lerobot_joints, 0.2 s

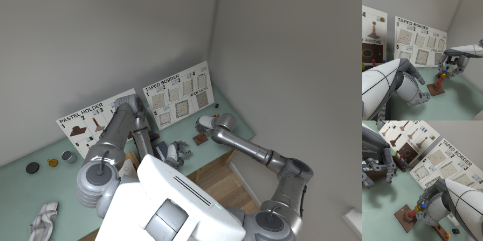R joints 45 36 -68 108 48 -53 12, 555 -4 114, -1 0 -100, 40 91 -1, 15, tips 16 33 134, 27 66 136, 6 62 135, -11 45 61. L joints 67 25 -140 125 -13 -106 -150, 431 52 113, 49 -58 -64, -77 -64 0, 13, tips 15 -30 134, 17 -71 136, 7 -47 80, -11 -43 71. Torso joints 821. Base. Camera 57 -23 1139, 46 13 -88, 28 -96 0
{"right_j1.pos": 44.7, "right_j2.pos": 36.1, "right_j3.pos": -67.5, "right_j4.pos": 108.4, "right_j5.pos": 47.6, "right_j6.pos": -52.7, "right_j7.pos": 12.0, "right_grip.pos": 14, "right_thumb_x.pos": 15.7, "right_thumb_y.pos": 33.0, "right_thumb_z.pos": 134.1, "right_index_x.pos": 26.7, "right_index_y.pos": 65.9, "right_index_z.pos": 135.8, "right_middle_x.pos": 6.3, "right_middle_y.pos": 62.4, "right_middle_z.pos": 134.5, "right_ring_x.pos": -10.7, "right_ring_y.pos": 45.1, "right_ring_z.pos": 61.1, "left_j1.pos": 67.4, "left_j2.pos": 25.3, "left_j3.pos": -140.3, "left_j4.pos": 124.6, "left_j5.pos": -13.0, "left_j6.pos": -105.9, "left_j7.pos": -149.6, "left_grip.pos": 13, "left_thumb_x.pos": 15.1, "left_thumb_y.pos": -29.7, "left_thumb_z.pos": 134.1, "left_index_x.pos": 16.8, "left_index_y.pos": -71.5, "left_index_z.pos": 135.8, "left_middle_x.pos": 6.7, "left_middle_y.pos": -46.7, "left_middle_z.pos": 79.8, "left_ring_x.pos": -10.7, "left_ring_y.pos": -43.2, "left_ring_z.pos": 71.3, "t1.pos": 821.2, "forward.pos": 0.0, "left.pos": 0.0, "turn_left.pos": 0.0}

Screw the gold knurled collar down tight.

{"right_j1.pos": 35.1, "right_j2.pos": 29.4, "right_j3.pos": -62.6, "right_j4.pos": 110.9, "right_j5.pos": 21.4, "right_j6.pos": -67.1, "right_j7.pos": 40.7, "right_grip.pos": 0, "right_thumb_x.pos": 16.6, "right_thumb_y.pos": 53.7, "right_thumb_z.pos": 127.2, "right_index_x.pos": 23.3, "right_index_y.pos": 52.9, "right_index_z.pos": 131.3, "right_middle_x.pos": 6.1, "right_middle_y.pos": 55.5, "right_middle_z.pos": 131.6, "right_ring_x.pos": -10.7, "right_ring_y.pos": 46.8, "right_ring_z.pos": 60.3, "left_j1.pos": 67.3, "left_j2.pos": 25.4, "left_j3.pos": -140.3, "left_j4.pos": 124.6, "left_j5.pos": -13.0, "left_j6.pos": -105.9, "left_j7.pos": -149.6, "left_grip.pos": 13, "left_thumb_x.pos": 15.3, "left_thumb_y.pos": -29.5, "left_thumb_z.pos": 134.2, "left_index_x.pos": 16.6, "left_index_y.pos": -71.1, "left_index_z.pos": 135.7, "left_middle_x.pos": 6.3, "left_middle_y.pos": -46.2, "left_middle_z.pos": 79.1, "left_ring_x.pos": -10.7, "left_ring_y.pos": -43.2, "left_ring_z.pos": 71.4, "t1.pos": 821.3, "forward.pos": -0.2, "left.pos": 0.1, "turn_left.pos": 0.0}
